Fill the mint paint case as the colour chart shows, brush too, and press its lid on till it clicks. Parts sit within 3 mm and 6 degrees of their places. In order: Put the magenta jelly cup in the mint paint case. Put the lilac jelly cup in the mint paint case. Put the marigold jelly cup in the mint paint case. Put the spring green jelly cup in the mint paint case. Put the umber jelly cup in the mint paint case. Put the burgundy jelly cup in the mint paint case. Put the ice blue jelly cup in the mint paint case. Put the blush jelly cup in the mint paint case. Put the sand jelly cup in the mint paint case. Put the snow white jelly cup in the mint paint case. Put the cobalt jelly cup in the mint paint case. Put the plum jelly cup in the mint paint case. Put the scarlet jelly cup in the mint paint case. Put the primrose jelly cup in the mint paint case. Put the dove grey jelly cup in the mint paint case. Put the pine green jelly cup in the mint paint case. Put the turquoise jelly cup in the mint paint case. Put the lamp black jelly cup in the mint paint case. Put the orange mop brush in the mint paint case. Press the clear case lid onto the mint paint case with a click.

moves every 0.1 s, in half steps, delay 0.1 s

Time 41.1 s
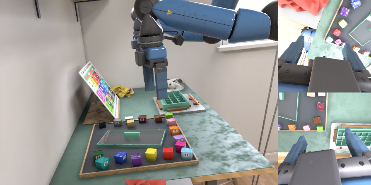C515 R502548543500600500473500596094e572514515 L507549427500600499473501596094e584505409

hold
L504494495
L510484485499500503500
L515468470498502508500
R502498499 L520454458497506518500
L523448452495508526500
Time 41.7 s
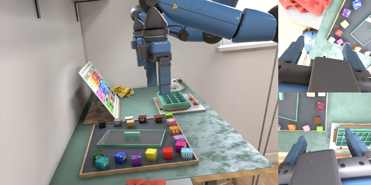C515 R501548543500600500473500596094e572514515 L510542421492600498475500597094e589509407

L524446449492508530500
L524444449492510530500
L524442449492510530500
L521442448493510532500
L521442448494508534500
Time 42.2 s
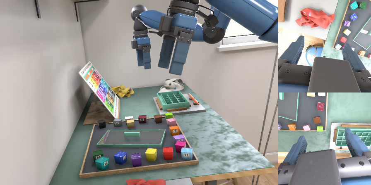C515 R502548543500600500473500596094e572514515 L517526407463593494484500599094e604516402

L522442450496508533500
L522442450496510533500
L521444453496508528500
L521448457497506523500
L518458467498504517500
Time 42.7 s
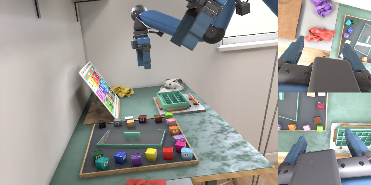C515 R502547543500600500473500596094e572514515 L523510394438579495492500600094e617519398

L512472477
L506486487
L501494495
hold
hold
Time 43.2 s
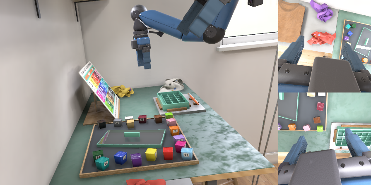C515 R502548543500600500473500596094e572514515 L524506391436577495493500600094e618519397

R501500497
R505508485
R510518466500498500500
R517528442500490500500
R523540420501482502460
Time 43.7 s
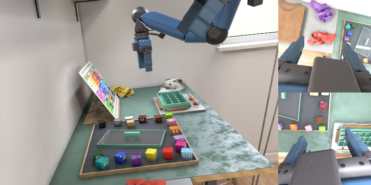C515 R504552535500600500470500595094e576515511 L524506391436577495493500600094e618519397

R526546410501476502460 L502500499
R529546407500472500460
R528548405499468498460
R527548408497468499468
R527548408498470501500
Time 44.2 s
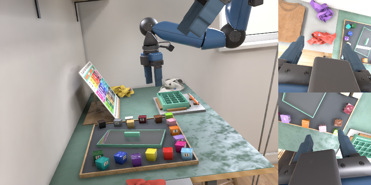C515 R512565510500600500445500584054e590519503 L525506390436577495493500600094e618519397

R527548408498470501500
R526548406500468500500
R526548406500468500500
R526548406498470501500
R526548406497470499500
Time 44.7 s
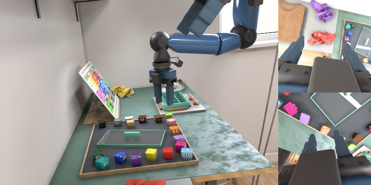C515 R519578484500600501423499564044e597520501 L525506391436577495493500600094e618519397

R527550408497470499500
R525552411498470501500
R520556423498476501500
R516556440498484501500
R508548463497492499500
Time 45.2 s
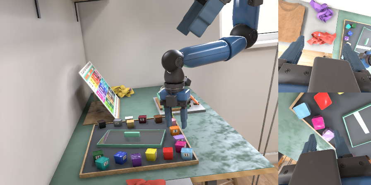C515 R526594462500600501410499544044e596520498 L525506391436577495493500600094e618519397

R503534485
R500518496500500500500
hold
hold
hold
R503516501
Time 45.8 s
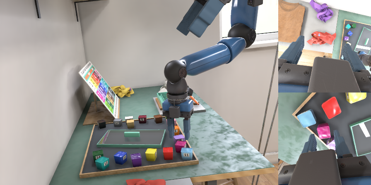C515 R526598460500600500410500543044e594519497 L525506391436577495493500600094e618519397

R504530502
R503532501
R500526500
R500514500
hold
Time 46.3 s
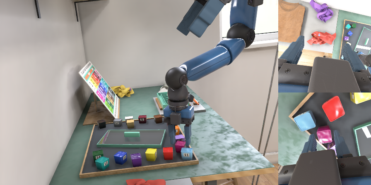C515 R527605460500600500410500543044e592519496 L525506391436577495493500600094e618519397

hold
R503500501500500500483
hold
R500500500
hold
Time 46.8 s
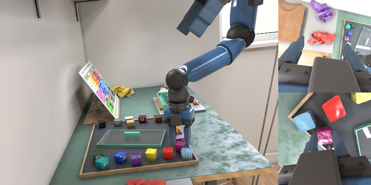C515 R527606460500600500410500543032e592519496 L525506391436577495493500600094e618519397

hold
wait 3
R500480500500500500490
R499460503
R503446517500498500500
R505438536500496500500
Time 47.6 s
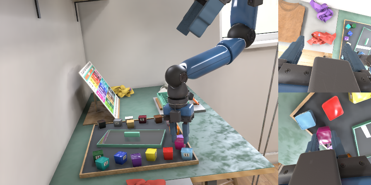C515 R527600460500600500409500542032e595520498 L525507391436577495493500600094e618519397

R509450567500494500500
R512468592500490500500
R513484606500486500500
R513494610502484499500
R513500610502484499500
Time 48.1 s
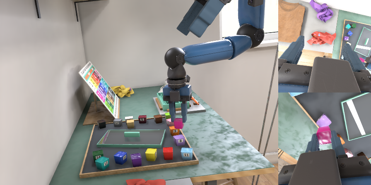C515 R529590483500600499406500534031e607520503 L525506391436577495493500600094e618519397

R513502610503484501500
R512500609503486501500
R512500609503486501500
R513500610503484501500
R513502610502484499500
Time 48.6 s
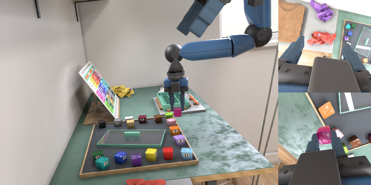C515 R533590513500600499402500520031e611520500 L525506391436577495493500600094e618519397

R513502610502484499500
R513500610503484501500
R513500610503484501500
R513500610502484499500
R514500612502484499500
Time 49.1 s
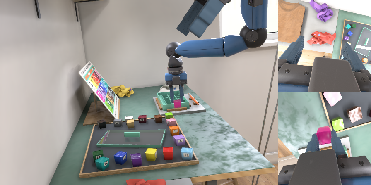C515 R536590543499600499400500505031e603520502 L525506391436577495493500600094e618519397

R513500610502486499500
R511502602502490499500
R509506587502492499500
R506514559
R505520532
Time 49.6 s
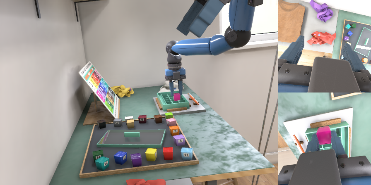C515 R539591569500600499400500494031e593519513 L525506391436577495493500600094e618519397

R503512512
hold
hold
R500500500
R501502502
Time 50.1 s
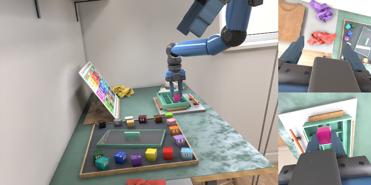C515 R540593571500600500400500494031e592519514 L525506391436577495493500600094e618519397

R501514502
R503526501503500501500
R502532499
R501534497
R500528500
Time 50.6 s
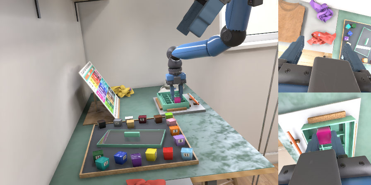C515 R540599572500600501400500494031e592518515 L525506391436577495493500600094e618519397

R500520500
hold
hold
hold
R502500499
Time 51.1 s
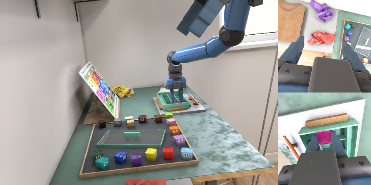C515 R540603572500600501400500494031e591518515 L525506391436577495493500600094e618519397

R502500499500500500510
R500500500500500500507
hold
hold
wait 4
R502482499
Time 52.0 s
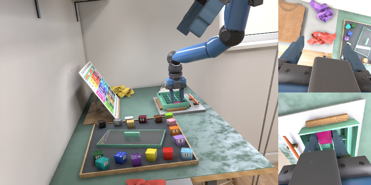C515 R540603572500600501400500494038e591518515 L525506391436577495493500600094e618519397

R501464495500502500500
R497454471500508500500
R491452445500514500506
R490466427498524501500
R489482418498532501500
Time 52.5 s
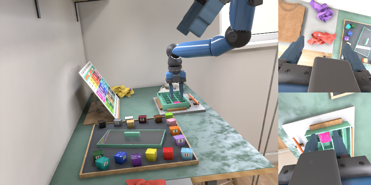C515 R538592561499600501400499506039e597520508 L525506391436577495493500600094e618519397

R490492415499536498500
R489498418499538498500
R489502421498538501500
R488502419498536501500
R489500418498536501500
